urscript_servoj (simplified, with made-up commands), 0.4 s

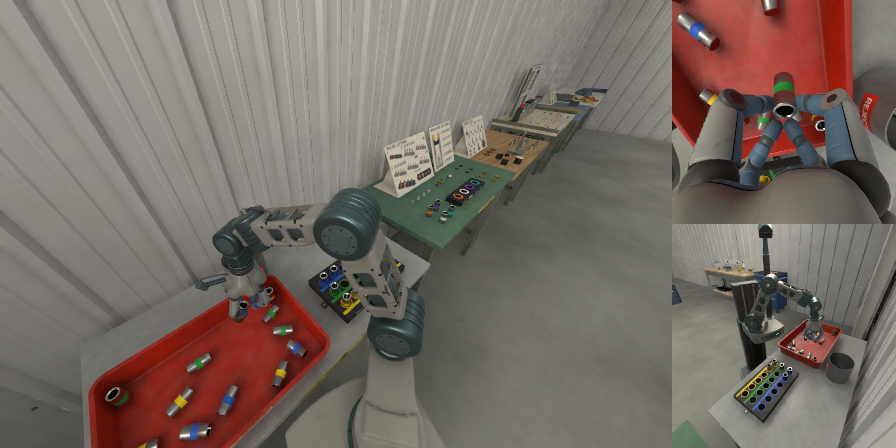R joints 34 -80 19 100 -7 56 92, 461 220 956, 0 10 -99, 77 -64 -7, 23, tips 0 -29 158, 31 0 159, 0 13 152, -15 0 152. Torso joints 577. Base. Camera 19 130 1561, 72 -31 -63, -39 -92 0
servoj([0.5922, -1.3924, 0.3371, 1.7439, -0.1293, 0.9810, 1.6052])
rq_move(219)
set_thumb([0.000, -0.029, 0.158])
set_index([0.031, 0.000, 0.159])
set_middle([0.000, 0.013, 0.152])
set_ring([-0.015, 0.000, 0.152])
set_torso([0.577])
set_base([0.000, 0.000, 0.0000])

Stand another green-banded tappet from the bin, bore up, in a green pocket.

servoj([0.6537, -1.3995, 0.1901, 1.8063, 0.1426, 1.1525, 1.2822])
rq_move(243)
set_thumb([0.000, -0.020, 0.155])
set_index([0.011, 0.001, 0.151])
set_middle([0.000, 0.012, 0.152])
set_base([0.000, 0.000, -0.0005])
